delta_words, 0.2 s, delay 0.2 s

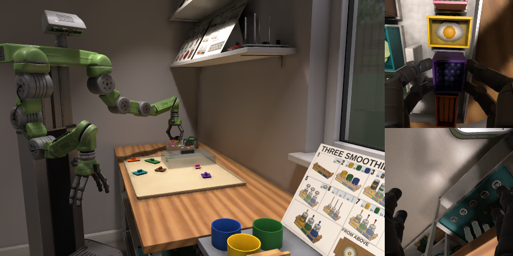R -407 442 1105, 0 100 0, 45 0 89, 126, tips 18 -74 147, 18 74 147, -18 74 147, -18 -74 147. L -127 405 2078, 1 100 -5, -99 2 10, 41, tips 19 28 146, 18 -28 147, -18 -28 146, -18 28 146. Base. Camera 480, 0 16 99, 100 1 0

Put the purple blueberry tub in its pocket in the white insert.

R near 1t500500500i500500500m500500500r500500500 L right 3 down 6 near 3 tipaway 3 tipleft 3 close 15t500489497i500516495m500516495r500484495 B500500500
